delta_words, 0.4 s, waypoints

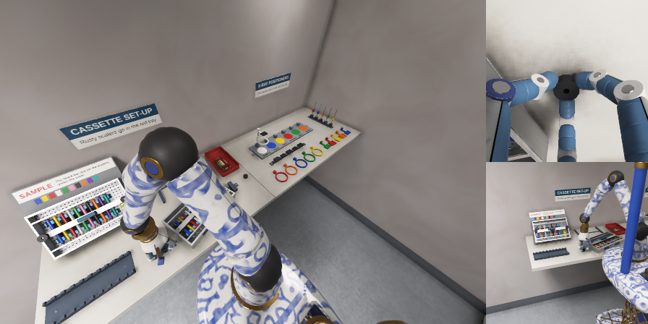R -318 712 216, 0 100 0, -99 0 -12, 21, tips 0 -19 146, 15 9 146, -17 10 146. Base. Camera 733, 0 71 71, 100 0 0

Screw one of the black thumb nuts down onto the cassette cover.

R up 48 away 1 ccw 38 close 14t500515493i481488488m520489488 B500500500
